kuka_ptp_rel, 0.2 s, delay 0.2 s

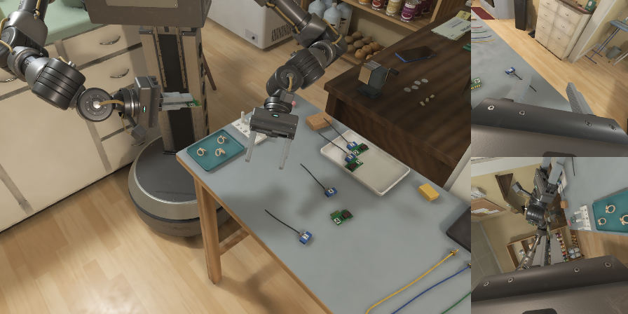R joints 71 -2 -66 62 -61 36 -53, 479 192 1023, -48 84 -25, 12 -22 -97, 6. L joints 3 51 -4 120 -31 -37 -109, 569 387 928, 89 -16 -42, -14 -99 7, 70. Torso joints 720. Camera 1165 385 1572, -68 -8 -73, -10 99 -1

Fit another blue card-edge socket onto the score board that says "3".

R: PTP_REL {A1 0.01, A2 0.00, A3 -0.02, A4 -0.06, A5 0.00, A6 0.05, A7 -0.04}
R: GRIP(0.1)
L: PTP_REL {A1 3.70, A2 -3.88, A3 -2.48, A4 -3.91, A5 6.06, A6 -7.70, A7 -4.33}
